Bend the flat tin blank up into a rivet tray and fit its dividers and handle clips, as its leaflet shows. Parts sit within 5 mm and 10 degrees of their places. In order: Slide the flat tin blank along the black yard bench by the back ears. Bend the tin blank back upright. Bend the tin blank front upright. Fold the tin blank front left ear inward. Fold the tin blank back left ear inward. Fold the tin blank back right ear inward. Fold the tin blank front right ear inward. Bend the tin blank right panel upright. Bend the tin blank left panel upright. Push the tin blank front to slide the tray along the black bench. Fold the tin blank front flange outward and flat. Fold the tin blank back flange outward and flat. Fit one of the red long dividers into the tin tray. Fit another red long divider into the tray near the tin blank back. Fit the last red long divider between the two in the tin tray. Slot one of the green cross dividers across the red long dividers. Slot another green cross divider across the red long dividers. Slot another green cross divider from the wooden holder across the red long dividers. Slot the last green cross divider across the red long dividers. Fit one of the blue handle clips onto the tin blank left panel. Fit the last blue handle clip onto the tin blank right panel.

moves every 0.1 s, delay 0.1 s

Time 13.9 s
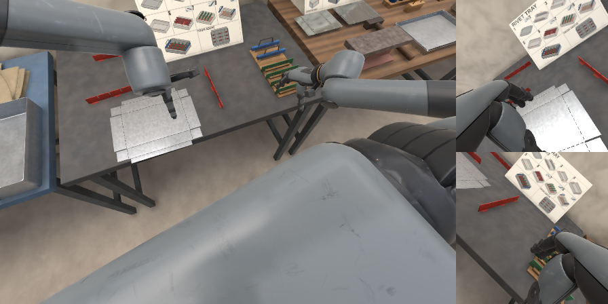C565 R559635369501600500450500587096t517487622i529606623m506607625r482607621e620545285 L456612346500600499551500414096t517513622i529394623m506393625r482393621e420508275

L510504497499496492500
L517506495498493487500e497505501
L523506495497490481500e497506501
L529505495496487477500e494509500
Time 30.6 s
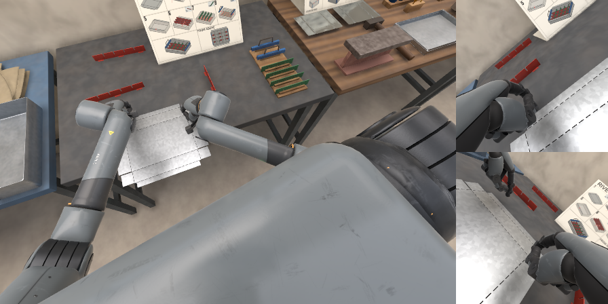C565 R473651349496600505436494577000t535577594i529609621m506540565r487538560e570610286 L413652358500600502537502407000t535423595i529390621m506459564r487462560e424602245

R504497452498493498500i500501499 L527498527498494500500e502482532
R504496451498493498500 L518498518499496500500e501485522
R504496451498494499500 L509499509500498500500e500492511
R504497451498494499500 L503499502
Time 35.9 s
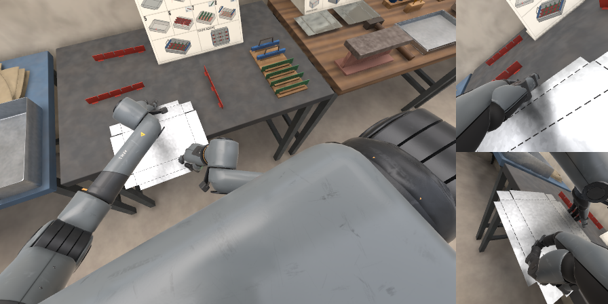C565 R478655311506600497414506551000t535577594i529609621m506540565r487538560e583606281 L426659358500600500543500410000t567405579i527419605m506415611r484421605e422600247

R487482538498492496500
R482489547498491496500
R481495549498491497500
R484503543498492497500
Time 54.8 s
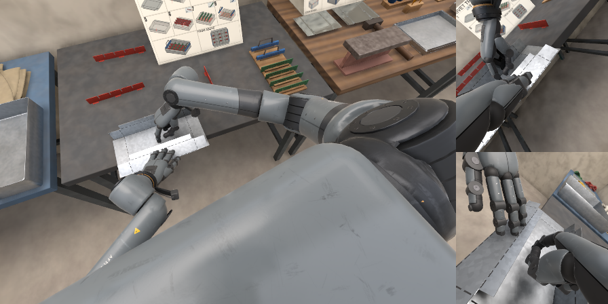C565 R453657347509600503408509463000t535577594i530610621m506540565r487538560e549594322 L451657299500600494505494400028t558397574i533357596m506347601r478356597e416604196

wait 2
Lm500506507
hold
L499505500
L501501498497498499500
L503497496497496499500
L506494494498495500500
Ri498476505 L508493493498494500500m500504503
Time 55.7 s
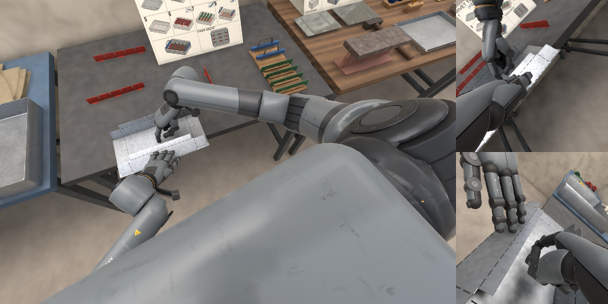C565 R453657347509600503408509462000t535577594i530610621m506540565r487538560e549594322 L452655297501600493508493401026t558397574i533357596m506350605r478356597e418605195

L509494492498493499500m500503503
L510494492498493499500m500501501
L510496491498494500500m500499499
L510497490499495500500m500495495r500500501
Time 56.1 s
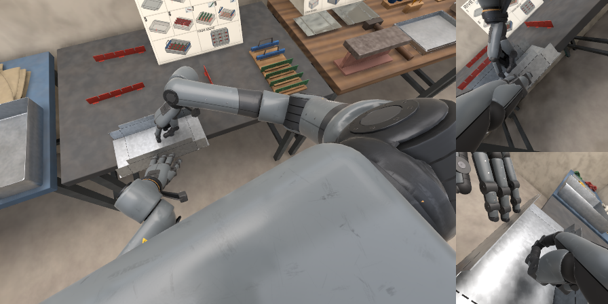C565 R453657347509600503408509462000t535577594i530610621m506540565r487538560e549594322 L457652293502600492518492402025t558397574i533357596m506353608r478356597e423606192

L508499489499496500500m500494494r500499500
L503500488
L490501485499505500500
L475502481499511500500m500499499e469474477
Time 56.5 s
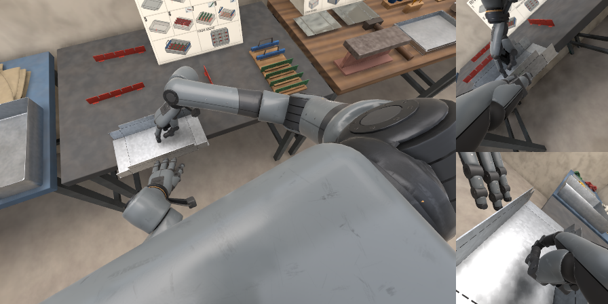C565 R453657347509600503408509462000t535577594i530610621m506540565r487538560e549594322 L459651287502600492521492403028t558397574i533357596m506348602r478355597e423604185

L462501477500515499500e456459473
L455500475500518499500
L462499480500515500500
L474499488499510500500
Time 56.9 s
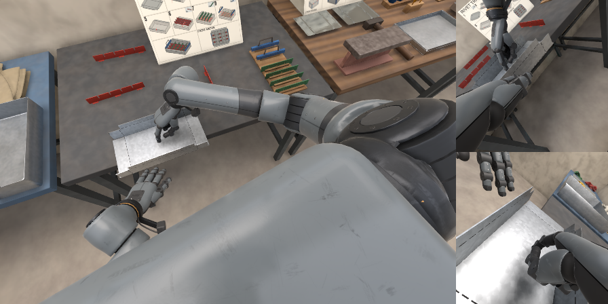C565 R453657347509600503408509462000t535577594i529610621m506540565r487538560e549594322 L443650276500600492498492400028t558397574i533357596m506347601r478355597e405584175

L486501495499505500500
L494501500
hold
hold
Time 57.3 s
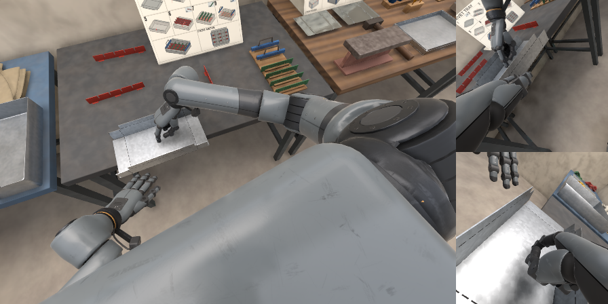C565 R453657347509600503408509462000t535577594i530610621m506540565r487538560e549594322 L438650273499600492491492401028t558397574i533357596m506347601r478355597e402579174

hold
hold
L500501503
Ri498477504 L500502503
hold
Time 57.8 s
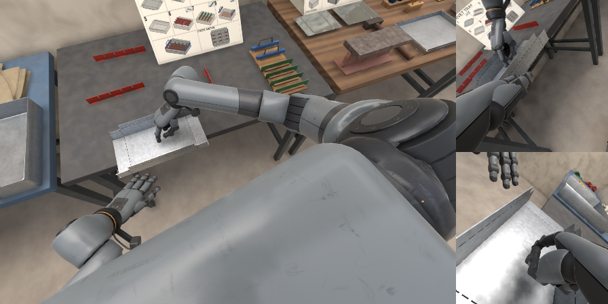C565 R453657347509600503408509462000t535577594i530610621m506540565r487538560e549594322 L439650273499600492492492401028t558397574i533357596m506347601r478355597e402579174

hold
Ri498476505 L499501503
hold
Li500501501m500501500r500498497
Ri498475505 Lt501505506i499507508m500522517r501506506
Lt497512513i498514514m500572522r505547524
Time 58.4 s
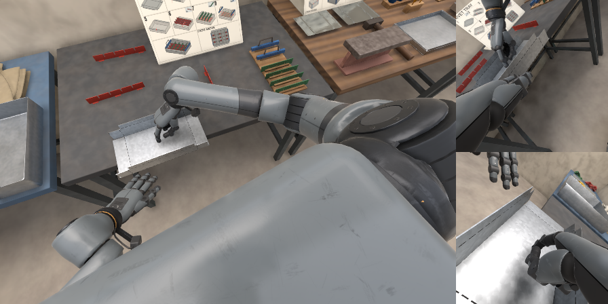C565 R453657347509600503408509462000t535577594i530610620m506540565r487538560e549594322 L438650273499600492492492401025t558398575i533359599m506353607r478357599e402580174

Lt489518517i497526520m500604488r508592506
Lt480518513m500582448r508595458
Lt484513509m500538447r504554439
Lt490507503i499508504
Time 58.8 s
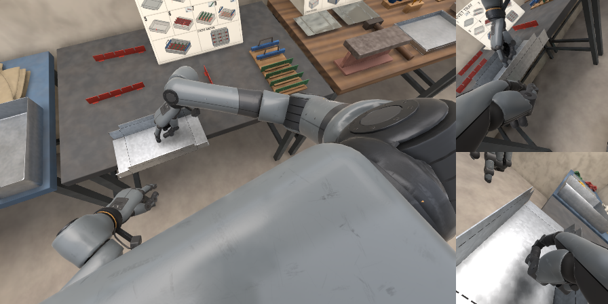C565 R453657347509600503408509462000t535577594i530610620m506540565r487538560e549594322 L439650273499600492492492401000t543416592i530383618m506458583r487460587e402580174

Ri498475506 Lt496505503m500501493
Lt497503502m500499494r500499495
L498501503499502500500
L494501504499504500500t499501499i500501500r500500499
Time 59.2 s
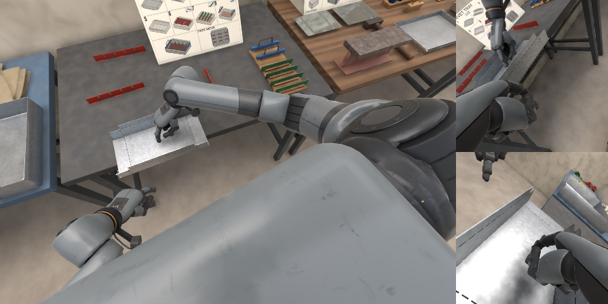C565 R453657347509600503408509462000t535577594i529610621m506540565r487538560e549594322 L438650273499600492491492401000t536422596i530389621m506460566r487462560e402579174

L488500505499508500500
L481499507498513501500
L477499508497517502500
L476498510497518501500
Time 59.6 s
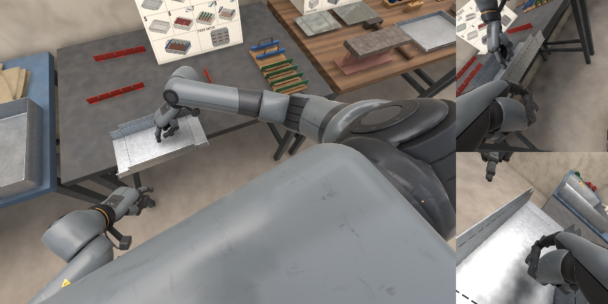C565 R453657347509600503408509463000t535577594i529610621m506540565r487538560e549594322 L433649275496599490476490403000t535423594i530390621m506459564r487463559e393571180

L476498511497518501500
L476498511497518501500
L477498511497518501500
Ri498476505 L478498511497518501500
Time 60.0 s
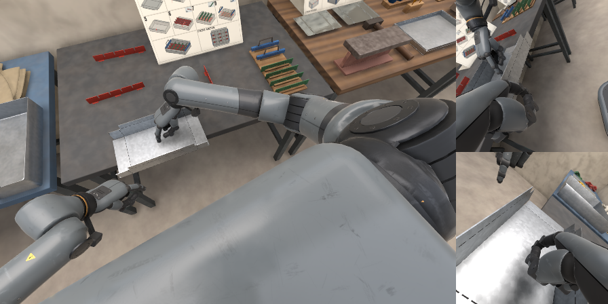C565 R453657347509600503408509462000t535577594i529610621m506540565r487538560e549594322 L422648278491599488452485414000t535423594i530390621m506459564r487463559e385561189

L478498511497518501500
L479498513497518501500
L481499513497518501500
Ri498476504 L483500514497518501500
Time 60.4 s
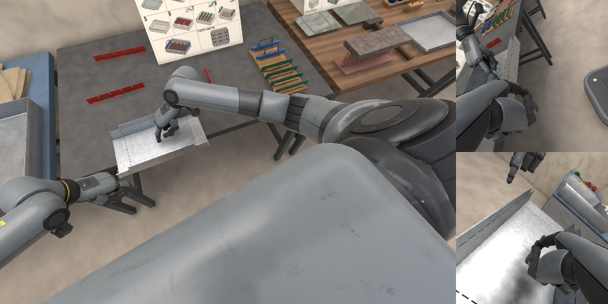C565 R453657347509600503408509462000t535577594i529610621m506540565r487538560e549594322 L413647283485598488431481430000t535423594i530390621m506459564r487463559e382558198

L484502516498518501500
L485503517498518501500
L488504516497515502500
Ri498476505 L492504514498511501500
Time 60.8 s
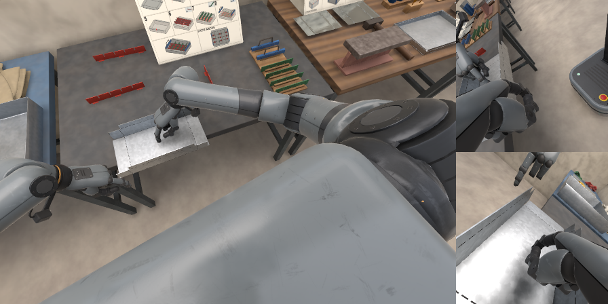C565 R453657347509600503408509462000t535577594i529609620m506540565r487538560e549594322 L406647289480597490416478451000t535423594i530390621m506459564r487463559e381561207

L496504510499507500500
hold
hold
hold
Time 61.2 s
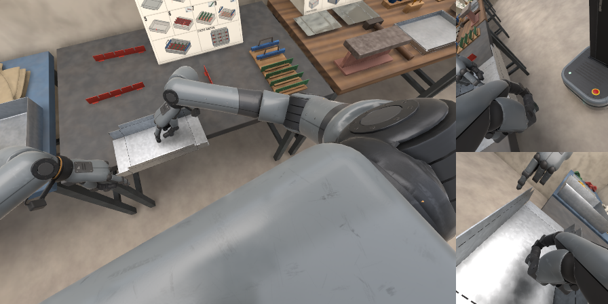C565 R453657347509600503408509462000t535577594i529610620m506540565r487538560e549594322 L405648291479597490412477459000t535423594i530390621m506459564r487463559e381562209

L493501507e499498505
L487501513
L484501518
L484501521499500501500
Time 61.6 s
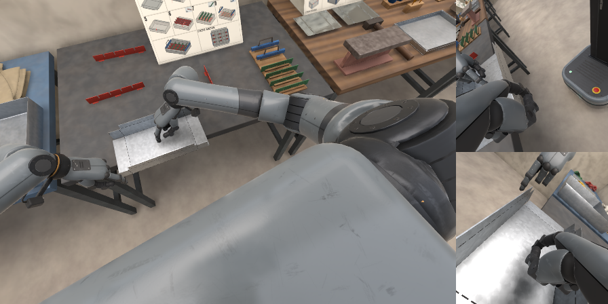C565 R453657347509600503408509463000t535577594i529610620m506540565r487538560e549594322 L401648294479597490412477459000t535423594i530390621m506459564r487463559e381563213

L488501524
Ri498476506 L495501526
L504501525
L512501522
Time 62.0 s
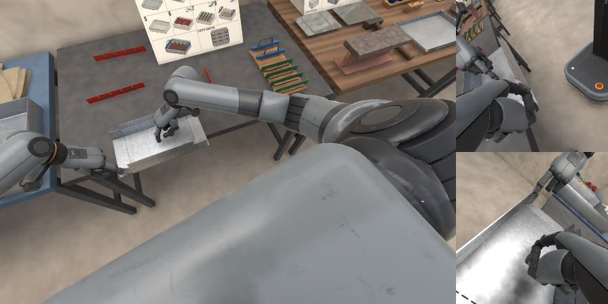C565 R453657347509600503408509463000t535577594i529609621m506540565r487538560e549594322 L398648303478597489412475459000t535423594i529392621m506459564r487463559e382566221

L518501518
Ri498481503 L522502514i501494498
Ri499484502 L521502508i501490497
Ri499486502 L517502501
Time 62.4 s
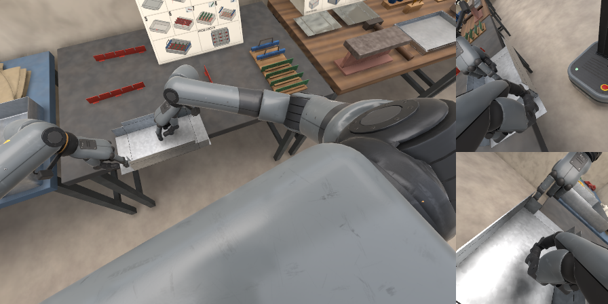C565 R453656348508600503407509463000t535577594i529603623m506540565r487538560e549594322 L405648308478597490412476459000t535423594i529395622m506459564r487463559e383568225

Ri499486503 L513502496500499500500i501492497
R508521500504500491500i499484503 L509502495
Ri499485503 L505502497
R507521499i499486503 L501502500
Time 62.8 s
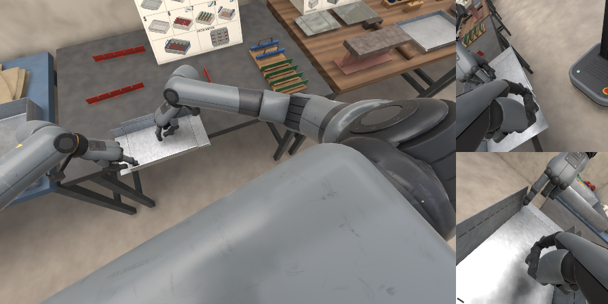C565 R453657348508600504407509463000t535577594i529605622m506540565r487538560e549594322 L410648307478597490412476458000t535423594i530387620m506459564r487463559e383568223

Ri499487503
Ri499488503 Li500499500
hold
Ri499489503
Ri499490503 Li500501500
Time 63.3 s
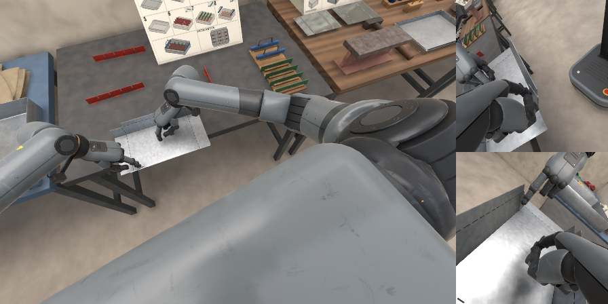C565 R453657348508600504407509463000t535577594i529606622m506540565r487538560e549594322 L410648306478597490412476458000t535423594i530387620m506459564r487463559e383568223

Ri499491503 Li500502500
R506521499
Li500502500
hold
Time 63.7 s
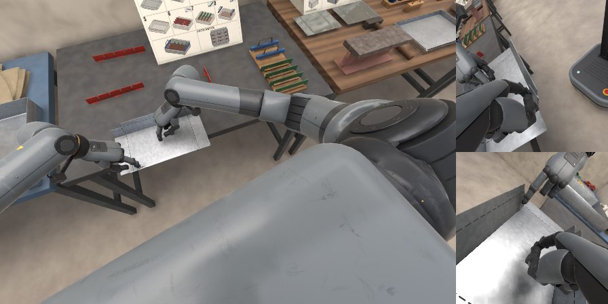C565 R453657348508600504407509463000t535577594i529607622m506540565r487538560e549594322 L410648306478597490412476458000t535423594i530389620m506459564r487463559e383568223

Ri499490502
L497502502i500502501
Ri499491502 L497502501
Ri499493502 L497502501i500502501
hold
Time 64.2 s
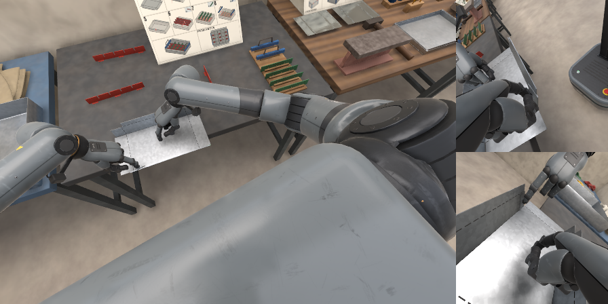C565 R453657348508600504407509463000t535577594i529607621m506540565r487538560e549594322 L410648306478597490412476458000t535423594i529391620m506459564r487463559e383568222

Ri500494502
L498502502
Ri500495502 L496502505
L494502511500502500500
L490502514
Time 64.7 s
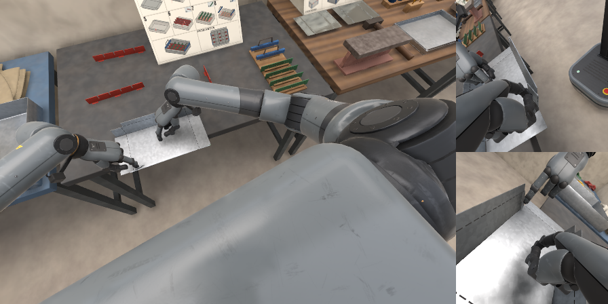C565 R454657348509600504407509463000t535577594i529608621m506540565r487538560e549594322 L409648308478597490412475459000t535423594i529391621m506459564r487463559e383568224

Ri500495502 L485502513500502499500
L481501507i500499500
Ri500495501 L480498499499499500500
L480494497499496500500i500499500e496491494
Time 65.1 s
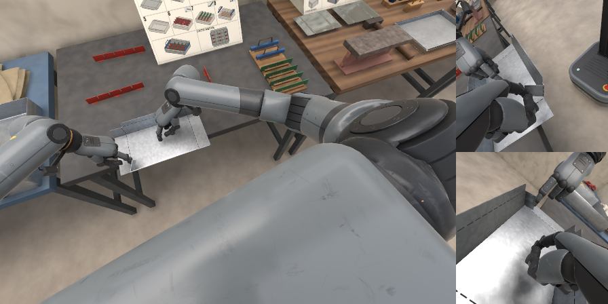C565 R454657348508600504407509463000t535577594i529609621m506540565r487538560e549594322 L402647310478597490412475460000t535423594i529391621m506459564r487463559e383568225

L481489501500493500500e495488495
Ri500494502 L480485515500492500500
Ri500496502 L478485530500492500500
L477488542500492500500
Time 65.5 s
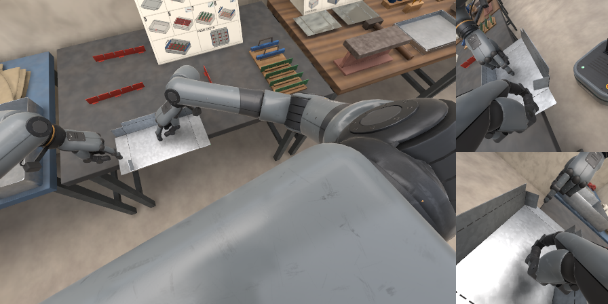C565 R454657348509600504407509463000t535577594i529609620m506540565r487538560e549594322 L394641315479597488417476451000t535423594i530390621m506459564r487463559e382565228

L477491546499491500500
Ri500496502 L479495547499491500500
Ri500495503 L480499548500492500500
L484509544501493500500
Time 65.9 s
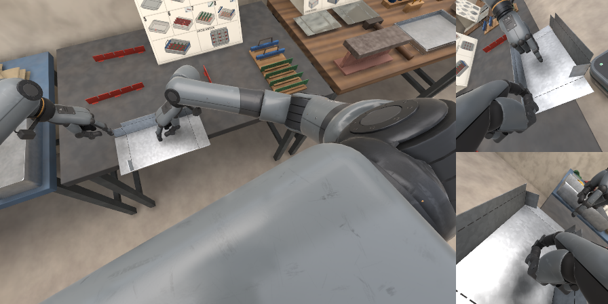C565 R454657348509600504407509463000t535577594i529609621m506540565r487538560e549594322 L385638334481597484424475440000t535423594i530390621m506459564r487463559e389566246

Ri500495502 L489522536501494500500
Ri500496501 L494529520500496501500
L498525501
L499517486
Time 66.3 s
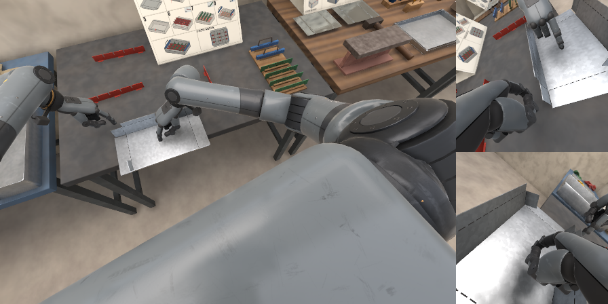C565 R454657348508600504408509463000t535577594i530610621m506540565r487538560e549594321 L383647342482597483428475436000t535423594i530390621m506459564r487463559e397569257

L499509479e482502472
L502505478e482499471
L509503481500500499500
L515503486
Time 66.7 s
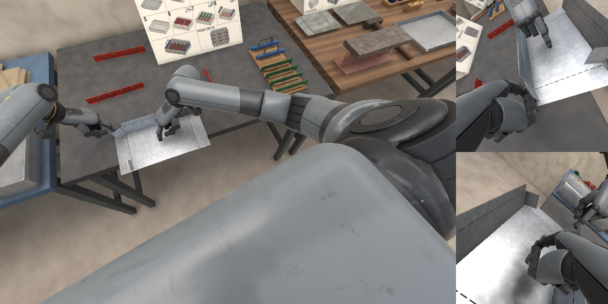C565 R454657348509600504407509463000t535577594i529609621m506540565r487538560e549594322 L386648333481597484428475435000t535423594i530390621m506459564r487463559e390570246

L520503493
L522503500
L521504507
Ri500497501 L515503513i500497499
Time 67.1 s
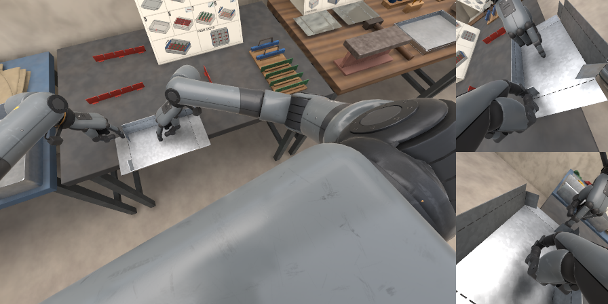C565 R454657349509600504407509463000t535577594i529609621m506540565r487538560e549594322 L396648333482597484428476435000t535423594i529392621m506459564r487463559e389571243

L509502515
L504502515i500497498
L502502514
L500502511
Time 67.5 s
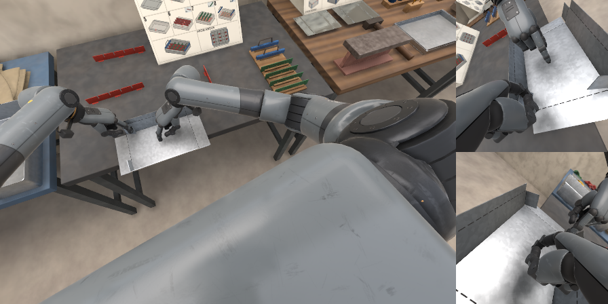C565 R454657348509600504407509463000t535577594i529610621m506540565r487538560e549594322 L398648338482597484427476436000t535423594i530390620m506459564r487463559e392571248

hold
hold
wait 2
Li500500501
Ri500497502
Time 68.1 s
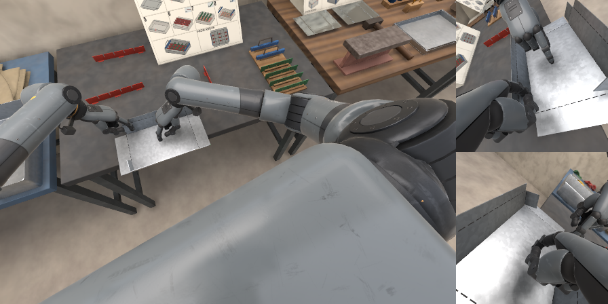C565 R454657348509600504407509463000t535577594i530610620m506540565r487538560e549594322 L399648339482597484427476436000t535423594i530389620m506459564r487463559e393571250

hold
hold
Ri500497501 L495502496
Ri500498501 L492502489
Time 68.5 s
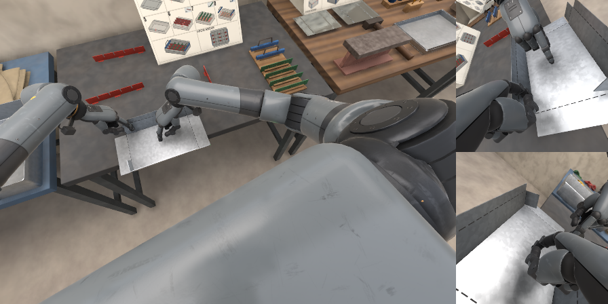C565 R454657348509600504408509463000t535577594i530610621m506540565r487538560e549594322 L399648338482597484427476436000t535423594i530389621m506459564r487463559e392571248

L488503486
L485503487
Ri500496501 L482499492500502500500i500501500
R502518497 L483494495499504500500
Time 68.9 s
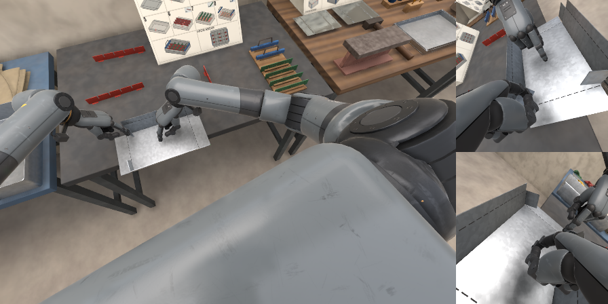C565 R454657349509600504408509463000t535577594i530611621m506540565r487538560e549594322 L394648332482597484427476436000t535423594i530389621m506459564r487463559e389571243

R501514497 L492488494499506500500e493489495
R500508498 L504483491499507500500
R500502498 L524485493499509500500
R500495499 L540491498500510500500
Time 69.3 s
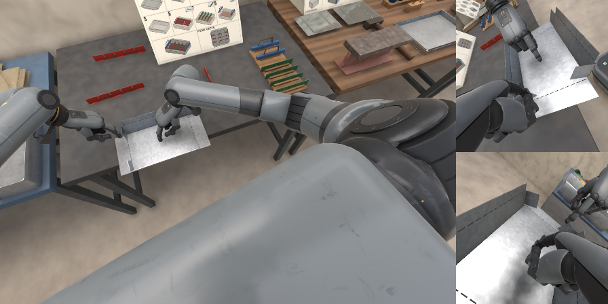C565 R454657348511599504408512463000t535577594i529610621m506540565r487538560e549593322 L394642328480597485422475443000t535423594i529390621m506459564r487463559e387567239

R505487501503501495500 L549498505500510500500
R512477505502503496500i500499500 L553504510499510500500
R523471510501506497500i500502499 L547514513499510501500
R533470516501509498500 L537524511500510501500
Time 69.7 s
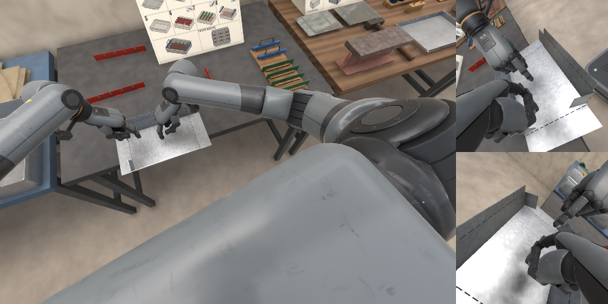C565 R458649349517598506407518466000t535577594i529607622m506540565r487538560e555591323 L416642331477597488414475456000t535423594i530390621m506459564r487463559e392570246

R541478521500509498500i500502499 L520526506500507500500
R543485525500509497500 L506523502500504500500
R541490528500509497500 L498519500
R536491532500509498500 L498516499
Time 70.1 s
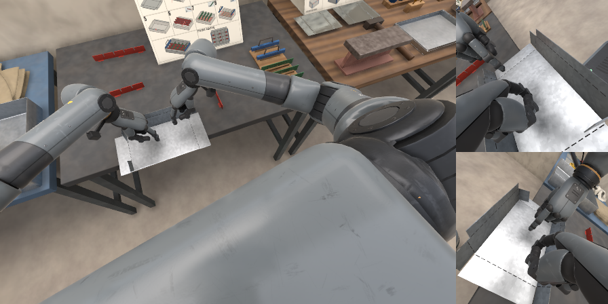C565 R476640358520598504404521480000t535577594i529610620m506540565r487538560e568586323 L423652334476596490410473464000t535423594i530390621m506459564r487463559e396575250

R520495539500509498500 L497513498e501502501
R503502544500509498500 L496516497
R491513542500508498500 L494520497
R487524533500506498500 L493523497
